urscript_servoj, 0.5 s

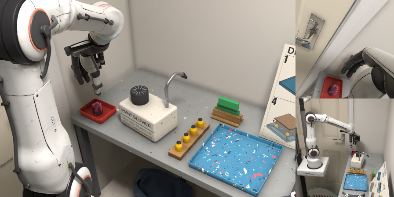R joints -21 -5 121 27 52 -87, 458 276 1002, 1 0 -100, 34 94 1, 69, tips 21 21 177, 34 112 178, 9 112 178, -14 59 91, -30 55 84. Torso joints 463. Base. Camera -211 -448 1603, 66 48 -57, 55 -83 -6
servoj([-0.3680, -0.0822, 2.1109, 0.4646, 0.9008, -1.5231])
rq_move(125)
set_thumb([0.021, 0.021, 0.177])
set_index([0.034, 0.112, 0.178])
set_middle([0.009, 0.112, 0.178])
set_ring([-0.014, 0.059, 0.091])
set_little([-0.030, 0.055, 0.084])
set_torso([0.463])
set_base([0.000, 0.000, 0.0000])

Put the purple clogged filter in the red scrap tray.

servoj([-0.3602, -0.1567, 2.0898, 0.3686, 1.0087, -1.4712])
rq_move(126)
set_index([0.034, 0.111, 0.178])
set_ring([-0.014, 0.057, 0.094])
